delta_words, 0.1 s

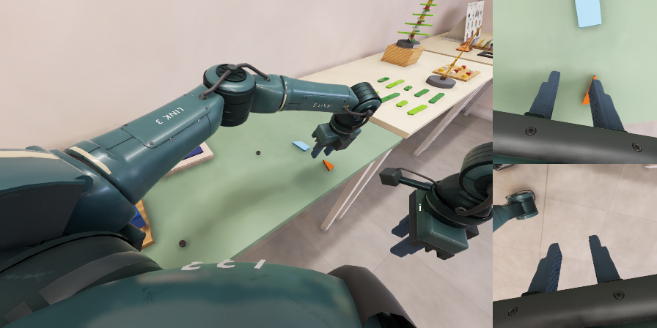R 309 379 152, 0 100 0, 52 0 86, 35. L 238 403 442, -8 97 24, 96 1 28, 37. Base. Head 29 46. Camera 460, 0 72 70, 100 0 0

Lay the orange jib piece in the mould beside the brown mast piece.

R right 0 L right 32 down 9 near 8 cw 7 B500500500 E500500
